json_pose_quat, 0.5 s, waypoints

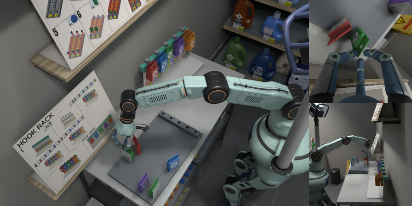R 575 457 976, 2 28 -96, 7 96 28, 18, tips 0 -17 146, 15 9 146, -15 9 146. Base. Camera 97 997 2184, 31 -53 -79, -87 -50 0
{"arm": {"position": [0.575, 0.457, 0.976], "rotation": [0.003, 0.036, 0.989, 0.142], "gripper": 0.018, "thumb": [0.000, -0.017, 0.146], "index": [0.015, 0.009, 0.146], "middle": [-0.015, 0.009, 0.146]}, "base": [0.000, 0.000, 0.000]}

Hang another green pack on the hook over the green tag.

{"arm": {"position": [0.575, 0.458, 0.972], "rotation": [0.003, 0.037, 0.989, 0.141], "gripper": 0.001, "thumb": [0.000, -0.008, 0.146], "index": [0.007, 0.004, 0.147], "middle": [-0.007, 0.004, 0.147]}}
